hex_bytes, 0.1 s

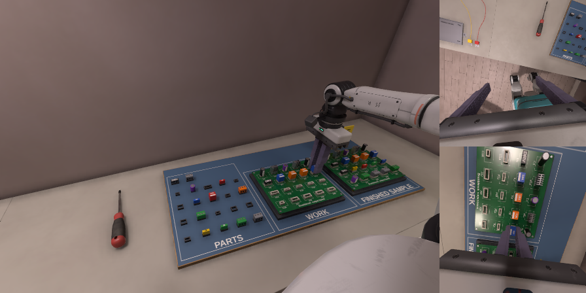R 323 464 554, 0 100 1, -31 0 95, 15. L -285 129 31, 0 100 0, 74 0 67, 128. Base. Head -42 34. Camera 525, 0 56 83, 100 0 0

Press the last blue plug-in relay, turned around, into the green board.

80880284C800800800FFF800800800800800800000800800800800800
